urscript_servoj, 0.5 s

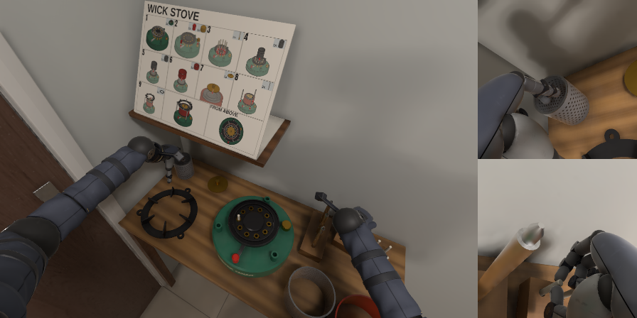R joints 15 17 -25 84 -19 -75 72, 557 -284 58, 7 -7 -100, 70 -71 10, 0, tips 17 37 106, 18 57 108, 6 43 74, -10 40 66, -22 39 59. L joints 37 40 -39 72 42 -50 16, 644 347 132, 0 0 -100, -100 4 0, 94, tips 15 8 124, 24 -102 126, 6 -102 126, -10 -40 66, -22 -39 60. Torso joints 828. Base. Camera 129 14 770, 68 12 -72, 18 -98 0
servoj([0.2560, 0.3016, -0.4326, 1.4716, -0.3233, -1.3145, 1.2548]) # right
rq_move(255) # right
set_thumb([0.017, 0.037, 0.106]) # right
set_index([0.018, 0.057, 0.108]) # right
set_middle([0.006, 0.043, 0.074]) # right
set_ring([-0.010, 0.040, 0.066]) # right
set_little([-0.022, 0.039, 0.059]) # right
servoj([0.6373, 0.7043, -0.6788, 1.2520, 0.7293, -0.8786, 0.2792]) # left
rq_move(4) # left
set_thumb([0.015, 0.008, 0.124]) # left
set_index([0.024, -0.102, 0.126]) # left
set_middle([0.006, -0.102, 0.126]) # left
set_ring([-0.010, -0.040, 0.066]) # left
set_little([-0.022, -0.039, 0.060]) # left
set_torso([0.828])
set_base([0.000, 0.000, 0.0000])

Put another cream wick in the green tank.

servoj([0.2576, 0.3078, -0.4236, 1.5196, -0.3123, -1.3559, 1.2301]) # right
set_thumb([0.018, 0.037, 0.106]) # right
set_index([0.019, 0.054, 0.107]) # right
set_middle([0.006, 0.043, 0.071]) # right
set_ring([-0.010, 0.040, 0.063]) # right
set_little([-0.021, 0.039, 0.056]) # right
servoj([0.6367, 0.7050, -0.6785, 1.2531, 0.7293, -0.8786, 0.2797]) # left
rq_move(5) # left
set_thumb([0.015, 0.008, 0.125]) # left
set_index([0.024, -0.101, 0.126]) # left
set_middle([0.006, -0.102, 0.125]) # left
set_ring([-0.011, -0.040, 0.066]) # left
set_little([-0.021, -0.039, 0.060]) # left
set_base([0.000, 0.000, -0.0003])
